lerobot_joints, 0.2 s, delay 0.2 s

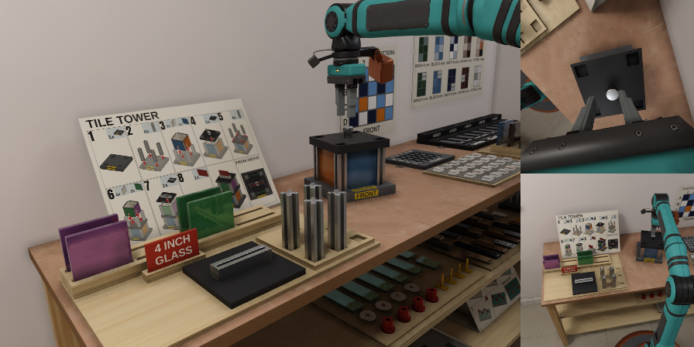R joints -2 4 84 0 92 98, 693 19 219, -1 0 -100, 99 -11 -1, 40. Base. Camera -189 709 371, 87 -42 -27, -45 -89 -5
{"j1.pos": -1.8, "j2.pos": 3.8, "j3.pos": 84.1, "j4.pos": 0.0, "j5.pos": 92.4, "j6.pos": 97.9, "grip.pos": 37, "forward.pos": 0.0, "left.pos": 0.0, "turn_left.pos": 0.0}

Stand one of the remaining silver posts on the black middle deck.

{"j1.pos": -10.9, "j2.pos": -1.4, "j3.pos": 89.5, "j4.pos": -0.1, "j5.pos": 91.9, "j6.pos": 101.3, "grip.pos": 37, "forward.pos": -0.1, "left.pos": 0.0, "turn_left.pos": 0.0}
